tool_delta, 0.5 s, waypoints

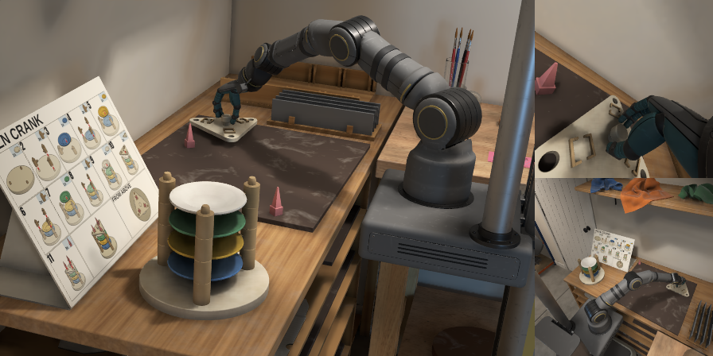R -64 668 1987, -8 99 7, -74 -11 67, 35, tips 12 16 105, 17 64 105, 4 63 105. Base. Camera 1589, 2 39 92, 100 -6 0

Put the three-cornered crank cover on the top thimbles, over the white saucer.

R500500499501500501470t502520496i500486498m500490498 B501499500
